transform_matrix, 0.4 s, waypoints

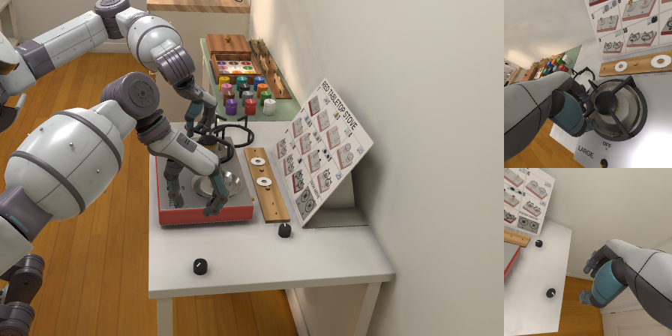R 654 -385 238, 0 0 -100, 94 -35 0, 43, tips 22 26 153, 33 90 154, 9 89 154. L 706 144 118, -17 4 -98, -76 -64 11, 23, tips 21 -36 153, 34 -80 154, 8 -78 154. Base. Camera 576 -1195 843, 19 82 -53, 98 -18 8
right matrix: 0.354 0.935 -0.001 0.654 0.935 -0.354 -0.003 -0.385 -0.003 0.000 -1.000 0.238; gripper: 0.043; thumb: 0.022 0.026 0.153; index: 0.033 0.090 0.154; middle: 0.009 0.089 0.154
left matrix: 0.628 -0.759 -0.172 0.706 -0.766 -0.642 0.040 0.144 -0.141 0.107 -0.984 0.118; gripper: 0.023; thumb: 0.021 -0.036 0.153; index: 0.034 -0.080 0.154; middle: 0.008 -0.078 0.154
base: 0.000 0.000 0.000

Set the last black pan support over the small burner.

right thumb: 0.021 0.027 0.153
left matrix: 0.628 -0.759 -0.172 0.708 -0.766 -0.642 0.040 0.149 -0.141 0.107 -0.984 0.143; gripper: 0.025; index: 0.034 -0.081 0.154; middle: 0.009 -0.081 0.154
